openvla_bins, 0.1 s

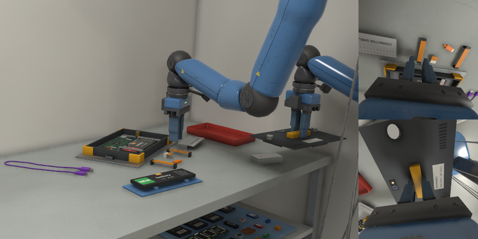R 360 38 1576, -6 97 22, 63 21 -75, 21. L -11 51 1598, -6 97 22, -35 18 -92, 23. Base. Camera 1317, 6 -97 -22

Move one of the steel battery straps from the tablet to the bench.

128 128 128 128 128 128 0 113 124 138 128 128 128 61 128 128 128
